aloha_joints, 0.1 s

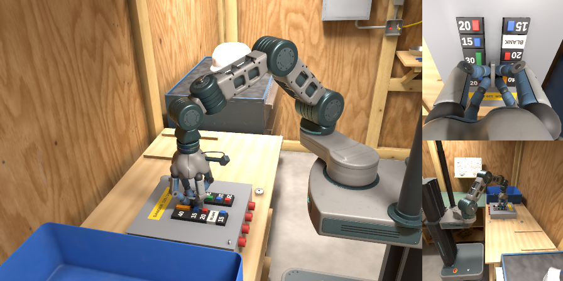R joints 52 -97 37 79 2 63 -2, 493 193 103, 2 0 -100, 70 71 1, 20, tips 0 -19 157, 20 0 157, 0 20 157, -19 0 157. Torso joints 578. Base. Camera 202 931 704, 26 -84 -47, -96 -26 -6
[0.901, -1.689, 0.641, 1.384, 0.032, 1.107, -0.032, 0.12, 0.000, -0.019, 0.157, 0.020, 0.000, 0.157, 0.000, 0.020, 0.157, -0.019, 0.000, 0.157, 0.578, 0.000, 0.000, 0.000]

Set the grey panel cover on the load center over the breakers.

[0.889, -1.669, 0.610, 1.372, 0.034, 1.150, -0.064, 0.12, 0.000, -0.019, 0.156, 0.021, 0.000, 0.156, 0.000, 0.020, 0.156, -0.019, 0.000, 0.157, 0.578, 0.000, 0.000, 0.000]
